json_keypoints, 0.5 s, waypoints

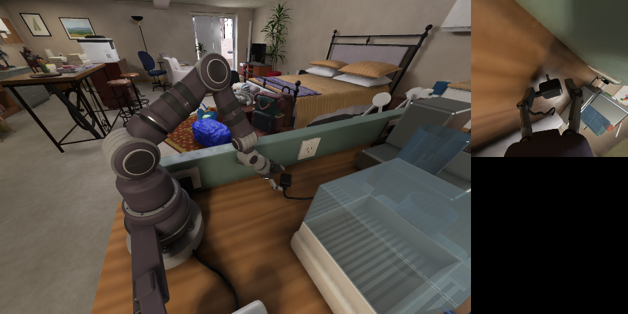R 352 -14 38, 69 -2 -72, 58 62 54, 55. Camera 43 -264 401, 39 70 -60, 87 -49 0
{"arm": {"points": [268.7, -12.1, 124.4, 330.0, -37.4, 17.6, 373.3, 9.0, 57.8]}}

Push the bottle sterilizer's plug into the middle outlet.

{"arm": {"points": [268.7, -11.9, 124.1, 345.6, -21.9, 31.8, 358.6, -8.0, 43.9]}}
